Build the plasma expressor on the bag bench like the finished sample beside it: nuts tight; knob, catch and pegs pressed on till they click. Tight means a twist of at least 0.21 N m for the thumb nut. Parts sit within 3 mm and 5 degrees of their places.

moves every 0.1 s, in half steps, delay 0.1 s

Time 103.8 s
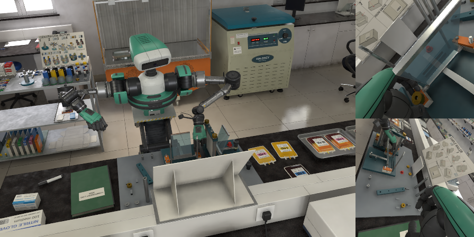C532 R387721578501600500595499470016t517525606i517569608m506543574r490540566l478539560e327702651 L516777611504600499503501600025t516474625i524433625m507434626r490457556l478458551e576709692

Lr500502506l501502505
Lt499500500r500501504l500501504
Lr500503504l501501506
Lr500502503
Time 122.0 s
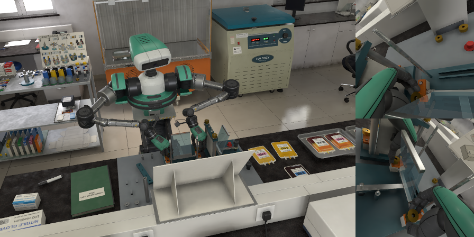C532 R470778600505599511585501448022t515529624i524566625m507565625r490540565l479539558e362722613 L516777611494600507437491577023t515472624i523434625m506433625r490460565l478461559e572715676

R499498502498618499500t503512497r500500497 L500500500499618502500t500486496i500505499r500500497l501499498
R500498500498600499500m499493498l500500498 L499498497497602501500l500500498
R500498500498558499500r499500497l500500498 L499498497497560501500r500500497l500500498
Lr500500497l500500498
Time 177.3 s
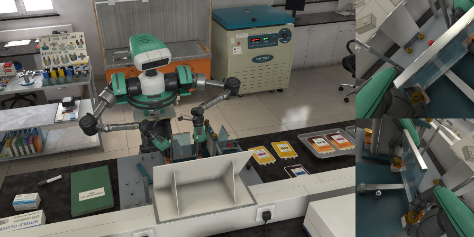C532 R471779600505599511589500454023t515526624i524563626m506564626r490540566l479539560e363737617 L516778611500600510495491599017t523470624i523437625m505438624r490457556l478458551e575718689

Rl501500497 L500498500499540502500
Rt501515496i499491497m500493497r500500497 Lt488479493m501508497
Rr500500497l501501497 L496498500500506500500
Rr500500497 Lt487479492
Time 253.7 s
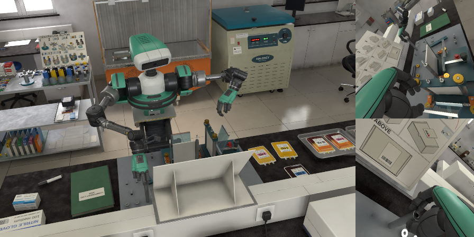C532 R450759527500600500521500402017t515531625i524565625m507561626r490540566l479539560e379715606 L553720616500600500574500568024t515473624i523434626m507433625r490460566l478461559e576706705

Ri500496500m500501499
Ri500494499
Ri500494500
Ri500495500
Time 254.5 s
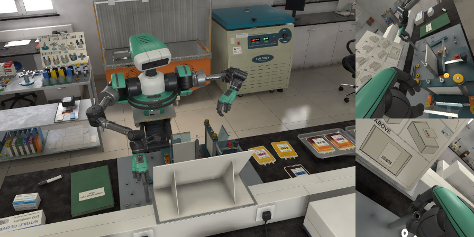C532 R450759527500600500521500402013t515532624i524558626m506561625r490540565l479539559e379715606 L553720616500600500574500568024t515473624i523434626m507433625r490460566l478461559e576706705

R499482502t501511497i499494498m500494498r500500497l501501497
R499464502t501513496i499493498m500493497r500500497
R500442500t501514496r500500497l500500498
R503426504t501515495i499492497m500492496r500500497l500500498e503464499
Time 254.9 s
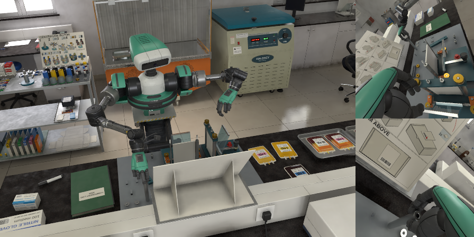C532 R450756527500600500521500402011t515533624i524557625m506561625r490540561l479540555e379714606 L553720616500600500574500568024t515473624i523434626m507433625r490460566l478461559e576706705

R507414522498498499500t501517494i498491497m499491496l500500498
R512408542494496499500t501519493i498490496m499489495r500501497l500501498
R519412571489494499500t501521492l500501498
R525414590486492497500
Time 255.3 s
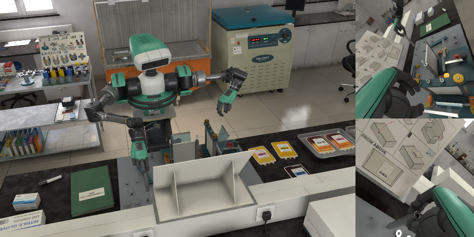C532 R451741530501600498523498403010t515534624i524556625m506560625r491540558l479540553e378707606 L553720616500600501574500568024t515473624i523434626m507433625r490460566l478461559e576706705

R529424605485490494500t501520493m500488495r499501499l500501499e461472514
R530426611485488494500
R530432612485488494500
R531432613483488493500r500501499
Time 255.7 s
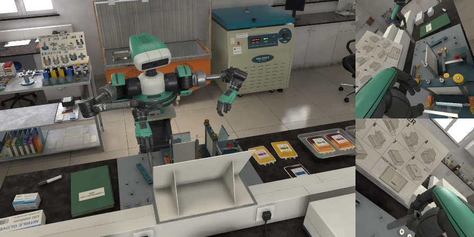C532 R456725549504599487528487405008t516535624i524555624m505561625r490542557l478541551e370702609 L553720616500600500574500568024t515473624i523434626m507433625r490460566l478461559e576706705

R531434613483488493500
R533436614483486493500e496468507
R533438614483486493500e503462506
R533442614486488493500
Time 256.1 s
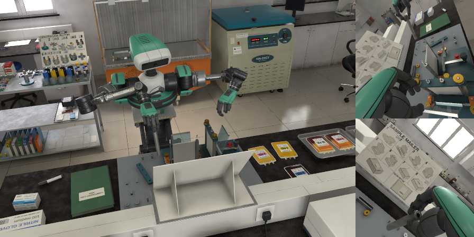C532 R463712571510596476535474410008t516535624i524555624m506561625r490542556l478541551e367697611 L553720616500600501574500568024t515473624i523434626m507433625r490460566l478461559e576706705

R531452606488490494500
R527464595489490494500
R521488576491492495500t500519493i498493497m500486493r500501500
R516508556493494496500
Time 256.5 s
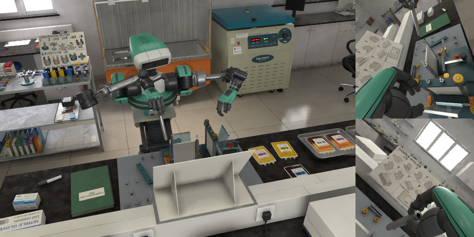C532 R469702592516593467540463416008t516535624i524555624m506561625r490542556l478541551e371691611 L553720616500600500574500568024t515473624i523434626m507433625r490460566l478461559e576706705

R508524531
R504528513498498499500
R501520503
hold
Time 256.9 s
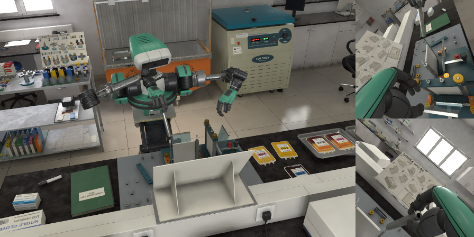C532 R471706599519591464542460419008t515535624i524555624m506561625r490543556l478541551e373691610 L553720616500600500574500568024t515473624i523434626m507433625r490460566l478461559e576706705

hold
hold
R501504503494500499500
R502510505489502499500
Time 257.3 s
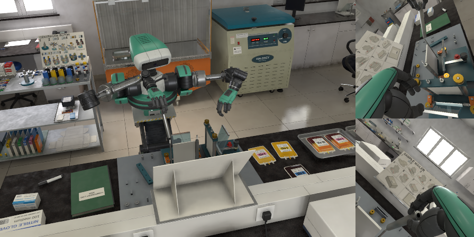C532 R472707599519591464542460419008t515535624i524555624m506561625r490543556l478541551e372692610 L553720616500600500574500568024t515473624i523434626m507433625r490460566l478461559e576706705

R502512505489502499500e503498499
R501510503e500494500
R500508500
R501506498502500501500
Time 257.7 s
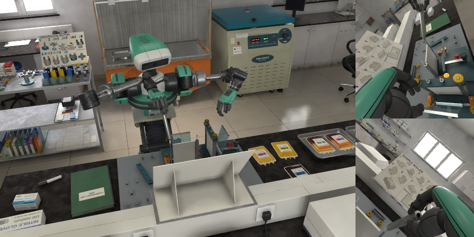C532 R472709600519589459541455421008t515535624i524555624m506561625r490543556l478541551e373692610 L553720616500600500574500568024t515473624i523434626m507433625r490460566l478461559e576706705

R508498484512500506500
R517490468525500513500
R524486454534498518500t500519493i498494498
R529488449535498518500
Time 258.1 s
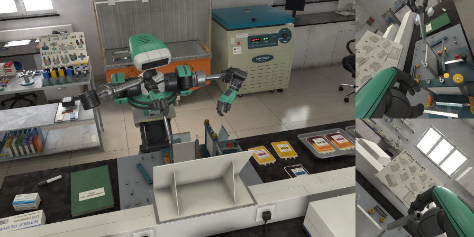C532 R473709597515593466543463418008t515535624i524555624m506561625r490543556l478541551e375691610 L552720616500600500574500568024t515473624i523434626m507433625r490460566l478461559e576706705

R529494448537500519500
R526500450534500518500
R517502468521500511500
R506500488509500505500
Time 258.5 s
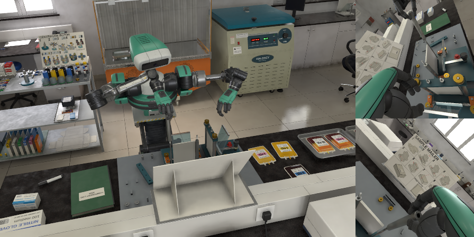C532 R478708588502600491546491412009t515535624i523555625m506561625r490543556l478541551e385690608 L553720616500600500574500568024t515473624i523434626m507433625r490460566l478461559e576706705

hold
hold
hold
hold
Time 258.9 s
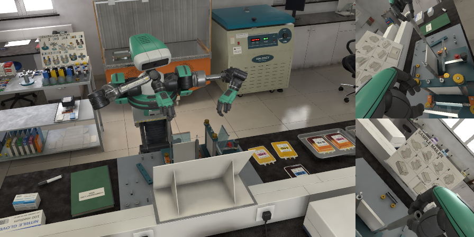C532 R479708586500600495546495412009t515535624i523555625m506561625r490543556l478541551e387690607 L552720616500600500574500568024t515473624i523434626m507433625r490460566l478461559e576706705

hold
R500520500t499519493i499494498m499485492
R499544502
R497574501e482528495
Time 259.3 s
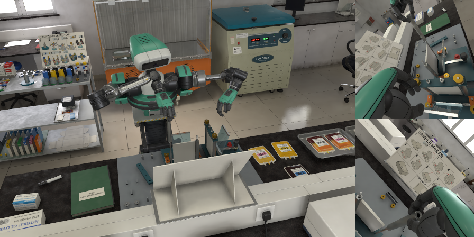C532 R479711586500600495547495412008t515535624i523555625m505561625r490543556l478541551e386691607 L553720616500600500574500568024t515473624i523434626m507433625r490460566l478461559e576706705

R497592501
R499612502
R499618502
R500612500e488548496
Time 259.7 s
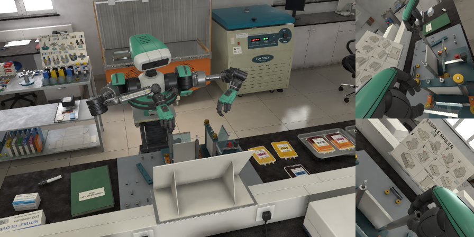C532 R479730587500600495547495412008t515535624i523555625m505561625r490543556l478541551e383698606 L553720616500600500574500568024t515473624i523434626m507433625r490460566l478461559e576706705

R500600500e488542498
R499578502e494532499
R499560502e496528500
R497542501e497518501
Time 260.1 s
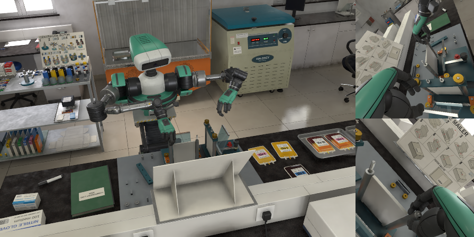C532 R479748586501600494547495412008t515535624i523554624m505561625r490543556l478541551e381707606 L553720616500600500574500568024t515473624i523434626m507433625r490460566l478461559e576706705

R496546503t500514495i499498499m501488494
R496546500t501505498i500502501m501496498
Rt503500500i501505503m500499500
Rt505499501i502511506m499500500
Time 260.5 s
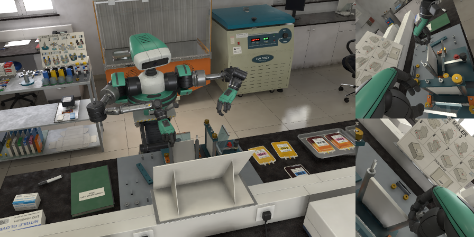C532 R480750587503600493547493412004t510533623i521542617m506563625r490543556l478541551e381709606 L553720617500600500573500568024t515473624i523434626m507433625r490460566l478461559e576706705

Rt504499500m499500499
Rt503499499i503519509m499501499
Rt502496500i504527511m500504500r500499501l500499501
Rt502495500i505534512m501506500r500500503l500499504
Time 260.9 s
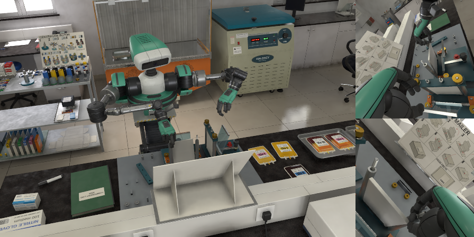C532 R480751587502600494547494412007t513530624i520539614m504565625r490543556l478541551e381709606 L553720617500600500574500568024t515473624i523434626m507433625r490460566l478461559e576706705

Rt502495501i505540512m501507500r500498506l500499503
Ri504543512m501502500r500499503l501499506
Ri504544510m501498500r500497504
Ri503540507m501497500r500498503
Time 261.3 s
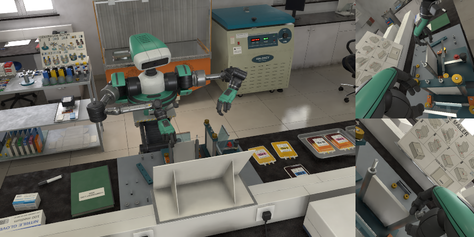C532 R479750587503600493547493412025t515525624i522559620m506571625r490541561l479540556e381709606 L552720617500600500574500568024t515473624i523434626m507433625r490460566l478461559e576706705

Ri503533505r500499503l500500502
Ri503517501r500500502
Rt500501500i500484501
Ri499475500r500500502
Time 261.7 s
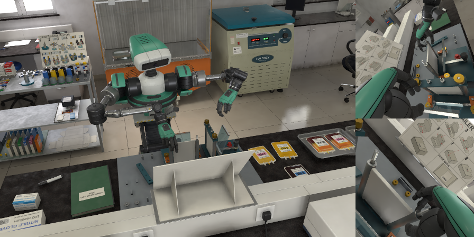C532 R479755586501600495547495412042t515525625i526596626m506568625r490540565l479540559e381711606 L553721615500600501574500568024t515473624i523434626m507433625r490460566l478461559e576706705

Ri498477499r500501501
Ri499489499
hold
hold
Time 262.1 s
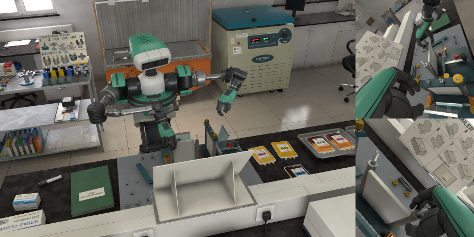C532 R479755587501600495547495412028t515525625i524570625m506568625r490540566l479540559e381710606 L552720616500600500574500568024t515473624i523434626m507433625r490460566l478461559e576706705

R500500500
R500500500
hold
hold
R500478500
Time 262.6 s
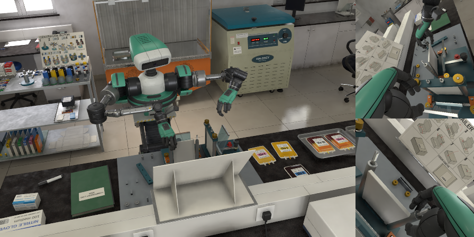C532 R479755586500600495547495412028t515526625i524569626m506568625r490540566l479540559e381710606 L552720616500600500574500568024t515473624i523434626m507433625r490460566l478461559e576706705

R500458500t500502500i500498500m500498500
R507444504498504499500t500506498i499496499m500498499
R518450509498508499500t500501500i500498500m500499500
R543456518497518496500
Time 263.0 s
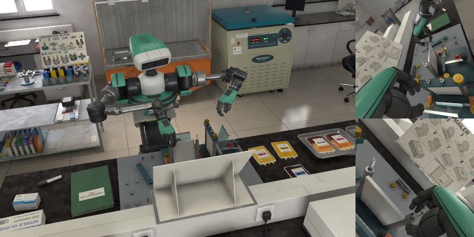C532 R479748586501600494546495411024t515528624i524567625m506567625r490540566l479540559e382708606 L552720616500600500574500568024t515473624i523434626m507433625r490460566l478461559e576706705

R564468524497528494500m500500501e586474495
R575486530496532495500
R568504526496530495500
R544520519497520496500
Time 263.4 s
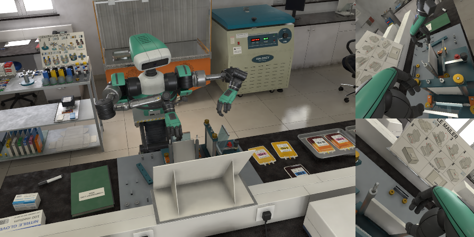C532 R490742590502600492531492405025t515527625i524566626m506567625r490540566l479540559e397703605 L552720616500600500574500568024t515473624i523434626m507433625r490460566l478461559e576706705

R518526509
R502520501
R500508500500500500500
hold
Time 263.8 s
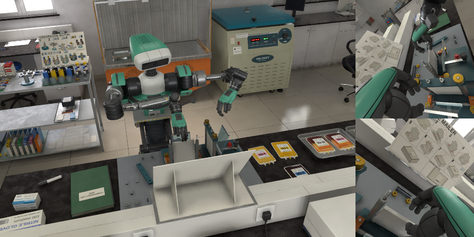C532 R496746593503600491522490403025t515527625i524566626m506567625r490540566l479540559e405705605 L553720616500600500574500568024t515473624i523434626m507433625r490460566l478461559e576706705

hold
hold
hold
R497500501
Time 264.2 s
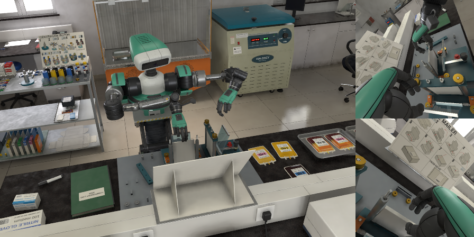C532 R496746593503600490522490403025t515527625i524566626m506567625r490540566l479540559e405705605 L553720616500600500574500568024t515473624i523434626m507433625r490460566l478461559e576706705

R497500501
R497500501
hold
hold
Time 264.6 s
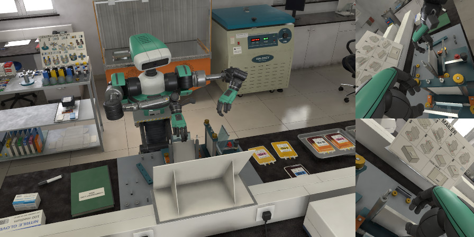C532 R496746593503600491522490403025t515527625i524566626m506567625r490540566l479540559e405705605 L553720616500600500574500568024t515473624i523434626m507433625r490460566l478461559e576706705

hold
R501514503
R501530503
R501538503
R500534500e498510499
R500530500
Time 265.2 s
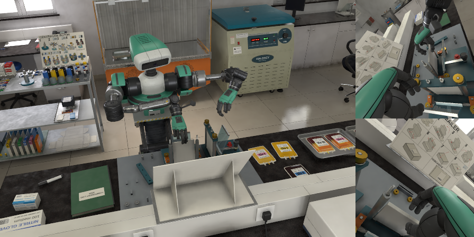C532 R496751593503600491522490403025t515527625i524566626m506567625r490540566l479540559e405707605 L553720616500600500574500568024t515473624i523434626m507433625r490460566l478461559e576706705

R500526500
R500516500
hold
hold
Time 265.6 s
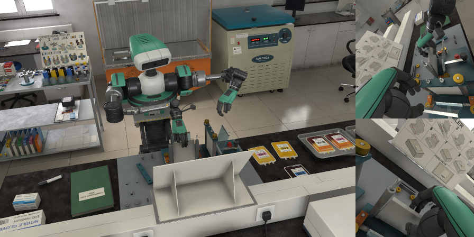C532 R496756593503600491522490403025t515527625i524566626m506567625r490540566l479540559e405709605 L553720616500600500574500568024t515473624i523434626m507433625r490460566l478461559e576706705

Rt500504500i500496500m500497500
Rt500506500i500494500m500495500
Ri500494500m500494500
Rt500505500i500494500m500494500
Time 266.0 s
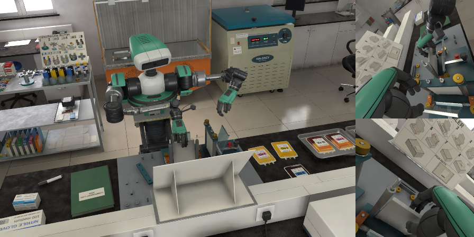C532 R496756593503600491522490403017t515531625i524562626m506563626r490540566l479540559e405709605 L553720616500600500574500568024t515473624i523434626m507433625r490460566l478461559e576706705

Rt500505500i500494500m500494500
Rt500505500i500494500m500494500
Rt500505500i500493500m500494500
Ri499499499m500499499
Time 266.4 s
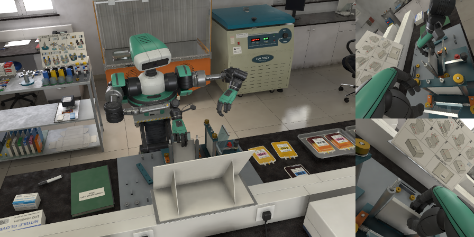C532 R496756593503600491522490403006t515536625i525557626m506557626r490540566l479540559e405709605 L553720616500600500574500568024t515473624i523434626m507433625r490460566l478461559e576706705

Rt500507498i498495498m500496498
Rt501513495i498493496m499494496r500500497l500500498
Rt502518493i498489496m499491496
Rt502517493l501500497
